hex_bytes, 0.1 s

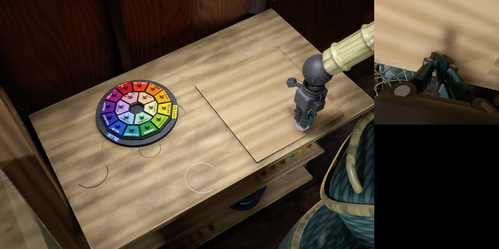R 338 1141 835, 0 100 0, 87 0 49, 10. Base. Camera 1188, -3 81 58, 100 4 0

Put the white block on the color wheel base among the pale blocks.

8038067B9800800800FFF800800800
